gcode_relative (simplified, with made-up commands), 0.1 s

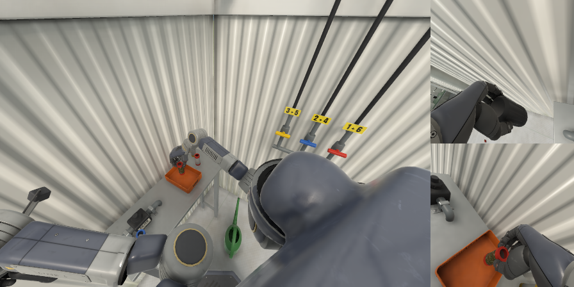R 578 -268 112, 0 0 -100, 83 56 0, 25, tips 15 27 124, 21 66 126, 3 67 126, -12 61 122, -28 63 109. L 456 226 256, 0 0 -100, -57 -82 -1, 47, tips 15 -17 124, 21 -79 125, 4 -78 126, -13 -71 121, -28 -74 109. Base. Camera 93 -60 721, 53 -52 -68, -70 -71 0

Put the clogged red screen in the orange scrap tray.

T1 G91 G1 X-0.1 Y0.2 Z-8.6 A0.0 B0.0 C0.0 S10.0
T2 G91 G1 X0.0 Y0.0 Z0.0 A0.0 B0.0 C0.0 S31.9
